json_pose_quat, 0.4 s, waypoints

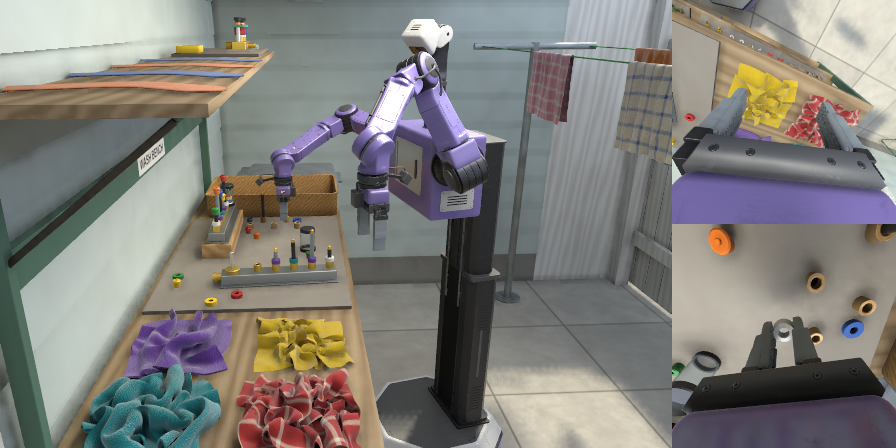R 447 -403 79, 1 -1 -100, -19 -98 0, 25. L 404 425 291, 0 0 -100, 0 100 0, 94. Base. Camera 823 1552 749, -27 -90 -33, -96 28 0
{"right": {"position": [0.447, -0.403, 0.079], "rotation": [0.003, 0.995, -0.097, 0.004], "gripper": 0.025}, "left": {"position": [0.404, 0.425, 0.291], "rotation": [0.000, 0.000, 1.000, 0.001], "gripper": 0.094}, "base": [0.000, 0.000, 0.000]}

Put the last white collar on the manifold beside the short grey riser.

{"right": {"position": [0.513, -0.244, 0.114], "rotation": [0.000, 0.995, -0.097, 0.004], "gripper": 0.000}, "left": {"position": [0.405, 0.426, 0.291], "rotation": [0.000, 0.000, 1.000, 0.000]}}
